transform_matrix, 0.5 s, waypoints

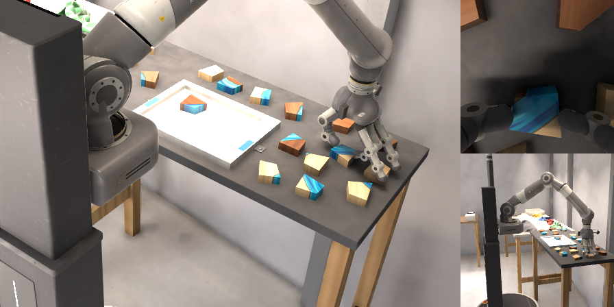R 584 -327 23, 0 0 -100, -17 -98 0, 44, tips 0 -36 159, 30 121 160, 0 31 160, -30 121 160. Base. Camera -679 -729 926, 70 40 -59, 55 -83 9
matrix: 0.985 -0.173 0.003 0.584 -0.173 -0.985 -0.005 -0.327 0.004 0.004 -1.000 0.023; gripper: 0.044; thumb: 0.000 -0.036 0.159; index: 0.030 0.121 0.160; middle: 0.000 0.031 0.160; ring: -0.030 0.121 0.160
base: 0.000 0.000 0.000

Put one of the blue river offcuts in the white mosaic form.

matrix: 0.984 -0.178 0.004 0.582 -0.178 -0.984 0.002 -0.320 0.003 -0.003 -1.000 0.047; gripper: 0.029; thumb: 0.000 -0.030 0.156; index: 0.030 0.106 0.170; middle: 0.000 0.021 0.156; ring: -0.030 0.106 0.171
